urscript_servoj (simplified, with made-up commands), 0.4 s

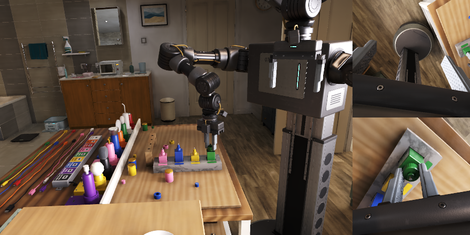R joints 100 20 -119 132 -64 -10 1, 366 -163 106, -1 0 -100, -29 96 1, 26. L joints 153 31 -118 127 -65 46 -164, 380 220 432, 0 0 -100, 23 -97 0, 110. Torso joints 763. Base. Camera 1038 647 580, -50 -81 -30, -84 54 -5
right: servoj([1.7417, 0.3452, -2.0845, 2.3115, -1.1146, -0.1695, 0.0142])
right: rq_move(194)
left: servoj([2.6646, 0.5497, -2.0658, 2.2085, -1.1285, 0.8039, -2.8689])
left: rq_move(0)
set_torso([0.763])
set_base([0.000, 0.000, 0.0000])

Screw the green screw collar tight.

right: servoj([1.7426, 0.3471, -2.0846, 2.3178, -1.1143, -0.1787, 0.9861])
right: rq_move(218)
left: servoj([2.6667, 0.5483, -2.0654, 2.2059, -1.1298, 0.8072, -2.8708])
set_torso([0.762])
set_base([0.000, 0.000, -0.0005])
